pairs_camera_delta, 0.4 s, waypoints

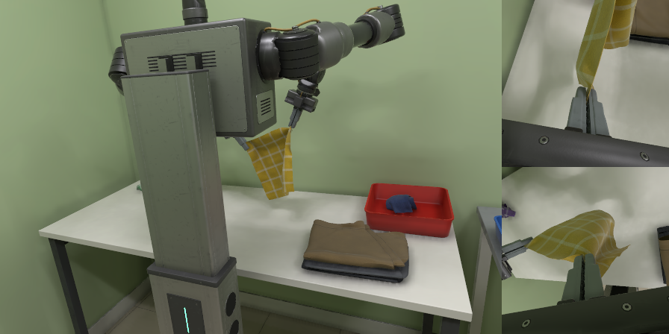R 160 -165 1336, -30 86 40, 85 44 -30, 2. L -19 -84 1452, 61 79 -1, -42 31 -85, 2. Base. Camera 636, -8 -95 -30

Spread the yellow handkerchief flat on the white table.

R: position x=-13 y=+29 z=+19 rotation rx=+1.1 ry=+0.5 rz=-3.4 grip=+2 | L: position x=-36 y=-46 z=+4 rotation rx=+5.6 ry=-4.0 rz=+12.1 grip=-1 | base forward=+0 left=+0 turn_left=+0.0
